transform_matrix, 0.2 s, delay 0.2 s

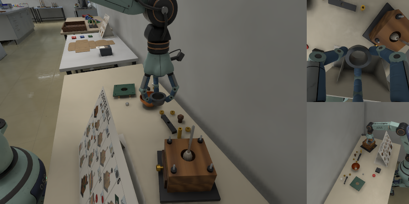R 492 -55 1020, 0 1 -100, -26 -97 -1, 50, tips 0 -32 146, 29 17 146, -29 16 146. Base. Camera 316 -458 1303, 30 76 -57, 93 -37 -1
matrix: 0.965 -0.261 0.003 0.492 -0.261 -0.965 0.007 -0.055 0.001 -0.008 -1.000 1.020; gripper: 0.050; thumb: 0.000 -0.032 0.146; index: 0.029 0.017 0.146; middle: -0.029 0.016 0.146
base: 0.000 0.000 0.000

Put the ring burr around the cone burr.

matrix: 0.965 -0.261 0.004 0.518 -0.261 -0.965 0.002 -0.146 0.003 -0.003 -1.000 1.058; gripper: 0.035; thumb: 0.000 -0.022 0.144; index: 0.018 0.011 0.143; middle: -0.018 0.010 0.143
